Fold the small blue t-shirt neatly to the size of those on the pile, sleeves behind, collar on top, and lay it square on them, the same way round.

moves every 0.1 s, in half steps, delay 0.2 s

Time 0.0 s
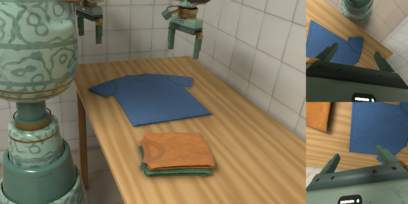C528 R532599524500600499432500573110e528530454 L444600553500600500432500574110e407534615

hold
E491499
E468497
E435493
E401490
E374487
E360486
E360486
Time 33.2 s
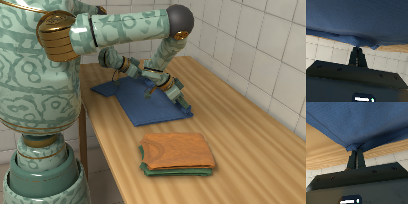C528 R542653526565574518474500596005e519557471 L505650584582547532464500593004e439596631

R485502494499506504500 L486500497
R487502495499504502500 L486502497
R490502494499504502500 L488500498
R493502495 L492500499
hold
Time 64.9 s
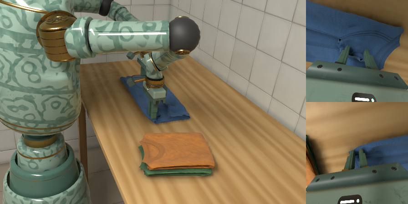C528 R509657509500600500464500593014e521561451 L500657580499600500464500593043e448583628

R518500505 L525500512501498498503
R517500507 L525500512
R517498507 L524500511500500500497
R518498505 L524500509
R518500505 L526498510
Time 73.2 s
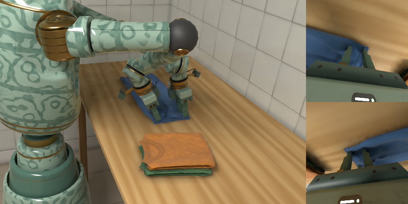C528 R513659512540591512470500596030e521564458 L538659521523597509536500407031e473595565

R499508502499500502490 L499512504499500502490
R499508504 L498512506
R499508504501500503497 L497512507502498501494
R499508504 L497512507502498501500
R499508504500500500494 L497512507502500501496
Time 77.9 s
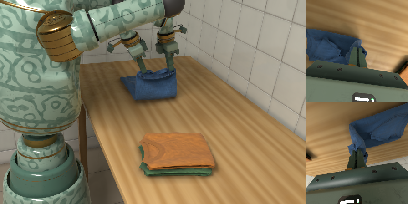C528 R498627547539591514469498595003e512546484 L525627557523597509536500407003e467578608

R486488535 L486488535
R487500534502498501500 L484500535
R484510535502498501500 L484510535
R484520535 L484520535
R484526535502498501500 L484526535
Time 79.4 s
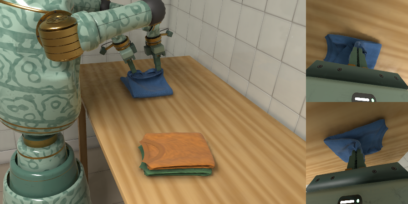C528 R488641575537591519467493594003e501559508 L514642585522597509536500407003e447587628

R487528529502500501500 L487528529
R490524526504498501500 L488524525
R491520522 L491520522
R491516518 L493516519
R494508510 L495508513
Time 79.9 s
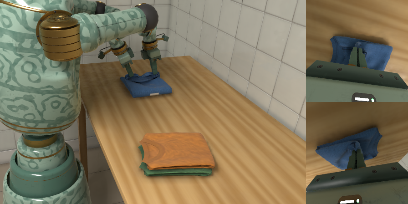C528 R485649583536591521467491594003e496567514 L511649593522597509536500407003e440591632

hold
L498500499
R500498500502500501500
hold
hold
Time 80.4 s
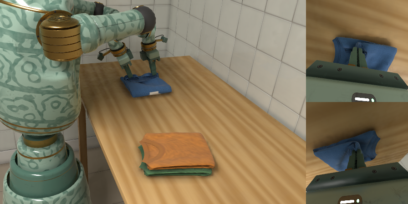C528 R484651585536591522466491594003e494569516 L510651595522597509536500407003e438592633

hold
R497502503e500514500 L499500504
R495504509e497522503 L496504509
R496504511e497528503 L494506510
R496504511e497530501 L494504510
R497502507e497522501 L497502507
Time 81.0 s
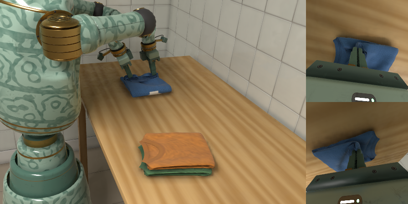C528 R484651586536591522467490594003e494571516 L510652596522597509536500407003e438592633

Re500508500
hold
hold
hold
hold
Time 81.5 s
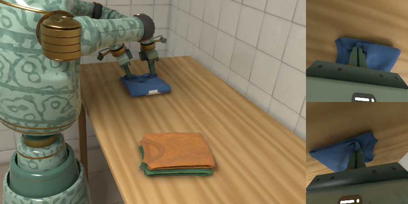C528 R483652588536591522466490594003e494575516 L509653598522597509536500407003e436592634

hold
R499498502500500500506 L497498501500500500510
R499498504500500500512e497510501 L497498503500500500511
R496498505e498516499 L498498506
R497500503500500500507e498518499 L498500506500500500508
R497500503e497516501 L497500503
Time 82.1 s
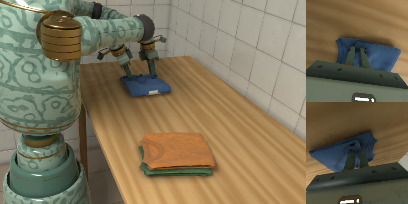C528 R483652588536591522466490594015e493576516 L509652598522597509536500407014e436592634

R499496504e497512501 L497496503
R499484504e499500502 L497484501
R499472502501500498504 L499470502500500500504
R497464501 L500464500
R499466497500500500497 L501464498500500500497
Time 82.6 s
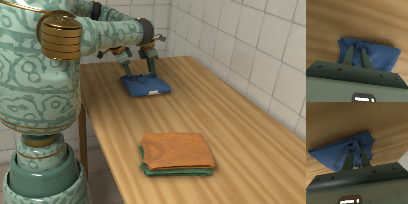C528 R482649589536591522466491594026e493578516 L508650599522597509536500407026e435590635

R505474491502500501500 L502472490
R511484483506498502495 L504484480500500500494
R515490473507496503500 L507492471
R517494466509496504496 L508494462500500500495
R521496463510496502500 L508496458
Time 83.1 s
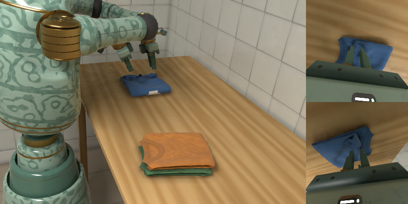C528 R483643587535590525465488593018e496574513 L509644597522597509536500407019e437588635

R522500461510496502496 L508500456500500500496
R522504461509496504500 L510504457
R522508461507496503500 L510508457
R521510463507496503500e530518450 L510510459
R516510470506496502500 L509510465
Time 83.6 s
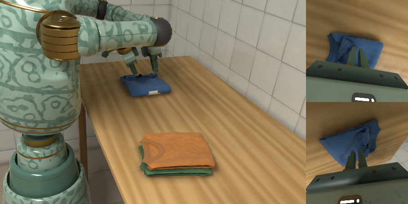C528 R489643577532589534462479590010e507574501 L512644586522597509536500407009e444588630

R509508482504498501500 L505506481
R503504493502500501503 L500502494500500500503
R498500499500500500503 L498498499500500500503
R500498500500500500495 L498498499500500500496
R500498500
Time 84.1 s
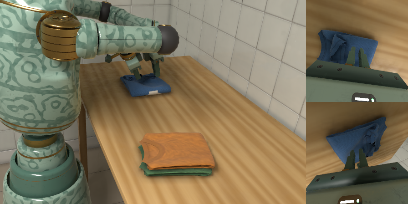C528 R492645572530588538461475588013e512577492 L513646580522597509536500407012e448589626

hold
hold
hold
R499510502 L500510504
R500520506 L502522507
R498526510 L501530509
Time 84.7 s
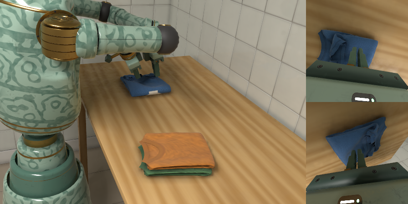C528 R492645572530588538461475588006e512577492 L513646580522597509536500407006e448589626

R498524510e492506514 L498528510
R496518509e492498516 L496520511
R494512510e491494518 L495512513
R493508512 L495508513
R493508512 L493508512
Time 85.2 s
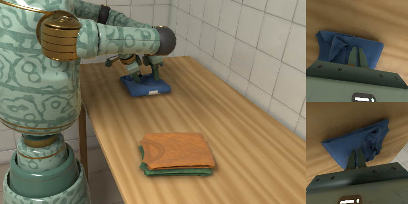C528 R491652575530588538461475588006e510579496 L513653583522597509536500407006e446593627

R493504519 L492504516
R489502522 L489500522
R489500524502498501500 L488500525
R488500525 L489500524
R491500524 L491500524
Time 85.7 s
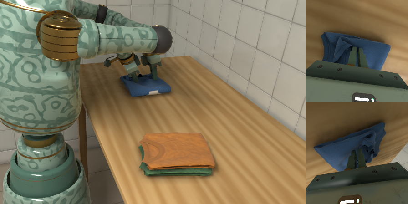C528 R490653579529588538461475588006e508580499 L511654588522597509536500407006e443594629

R489498524504500500500 L491498524
R491498524 L488498525
R491500524502498501500 L489500524
R489500524502498501500 L490500526
R489500524 L491500524
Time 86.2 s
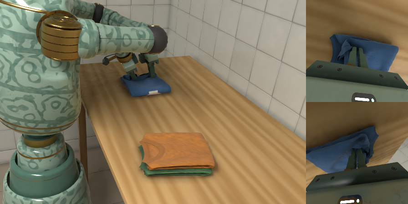C528 R487653587529587541460472587006e503581504 L508654595522597509536500407006e437593633

R488498525504500501500 L489500524
R488498525504498501500 L489500524
R491500524 L489500524
R491500522 L489500524
R489500522502498501500 L491500524
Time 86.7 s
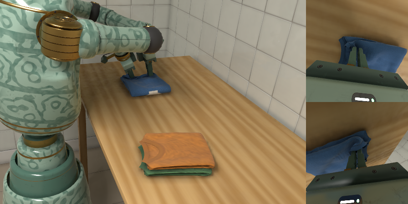C528 R484653593528586543459470586006e500583508 L506654601522597509536500407006e433593635

R489500522504498501500 L491500524
R491500522 L489500522
R491500522504500501500 L489500524
R491500522 L489502524
R489500522504498500500 L491502524
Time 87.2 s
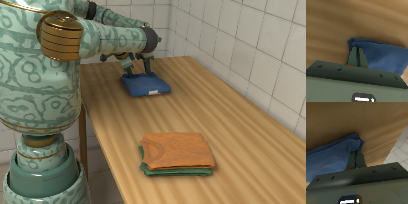C528 R482654599527586544459469585006e496584511 L503655607522597509536500407006e428592638

R489500522 L491500522
R490498520502498501504 L489498522500500500503
R492488514 L492488516
R497476507502500501504e499494502 L494476510500500500503
R499468504e502490501 L497468507
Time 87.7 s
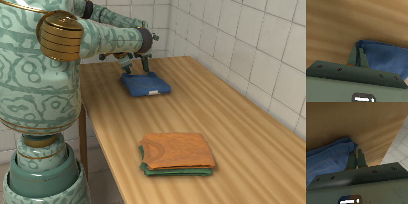C528 R480653605525585547458466584010e492586515 L501654614522597508536500407009e423591640

R497470503 L497468507
R497482503 L499480504
R499492502
hold
hold
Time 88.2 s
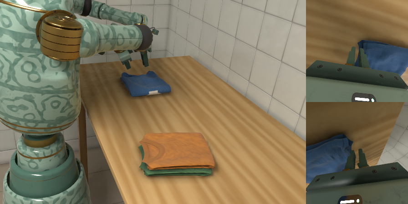C528 R479648606525585547458466584012e492583515 L500649615522597509536500407012e422588641

R503494486497500501500 L494490500497486501500
R508492475497500503503 L491482501496472505503
R512490470497500503500 L489480500495464507500
R513490473497500503500 L489484496495464507500
R513490473497500503500 L487484495493466506500
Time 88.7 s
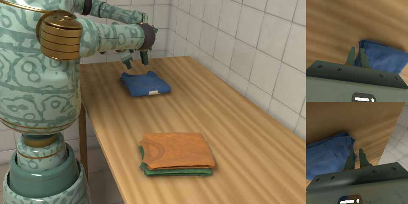C528 R481647602524586546459466585015e495582514 L499647615519598509548499412015e422587641

R513492473494498504500 L486484492493466506500
R513492473 L485484490493466506500
R515492473497500503503 L486486486493466506503
R515492473496500505500 L487488484494464504500
R516492474496500505500 L486488482492464503500
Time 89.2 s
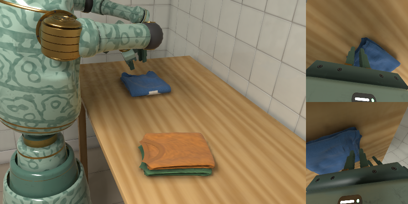C528 R484644595521588543459468585015e500579508 L496643614511599508573498432015e424584641

R518492475496500505500 L486490482492466503500
R516494476494500504500 L486490480492466503500
R518494477 L486492475492466503500
R518494477497500503503 L487492473491464501503
R518494475496500505500 L489492472491464501500
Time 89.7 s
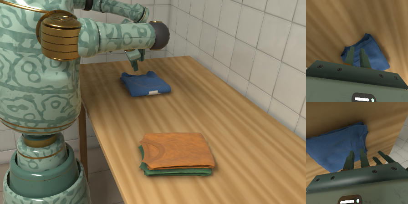C528 R489643589518590539460470587018e505577503 L492640609506600504591497459018e425581642

R518496477496500505500 L489494472491466501500
R519496478497500503500 L490496470491466501500
R519496478497500503500 L491496469492464499500
R519496479494498504500e512502481 L492494467492464499500
R521496480494500504503 L493496467492466499503
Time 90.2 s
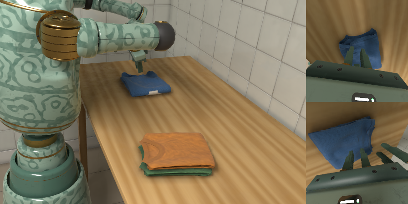C528 R494642583515592537461471588021e509576497 L489639602505600498599495490021e425580642

R521498480497500503500 L494498466492466499500
R521498480497500503500 L495498464493466497500
R518498481496500505500 L496498462493466497500
R520498482496500505500 L497500463493464497500
R520500482497500503500 L499502463493464495500
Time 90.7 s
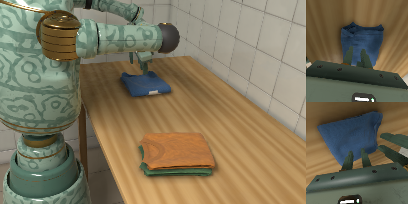C528 R499641578511594533462473588024e512575492 L488638593508599493597494523024e426579642

R520500482495500502503 L500502461493464495503
R519500484495500502500 L500502461493466495500
R520500486496500505500 L502502462494466493500
R520500486496500505500 L502504462494464493500
R520500486497500503500 L504504461494464493500
